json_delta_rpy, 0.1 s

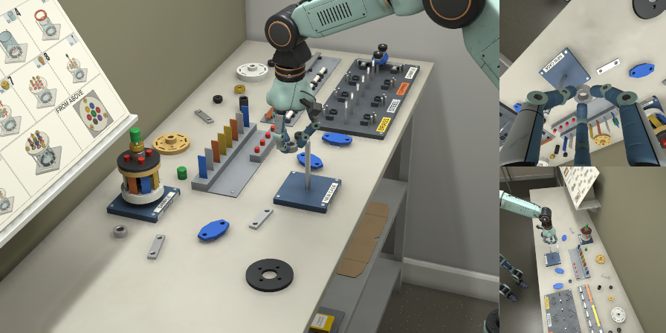R 498 291 163, 0 0 -100, 42 91 1, 24, tips 0 -20 146, 18 11 146, -17 9 146. Base. Camera -760 934 977, 78 -34 -52, -42 -91 -4

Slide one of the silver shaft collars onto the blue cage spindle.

{"arm": {"position": {"x": 6.9, "y": -13.8, "z": 15.6}, "grip": 0.07}}
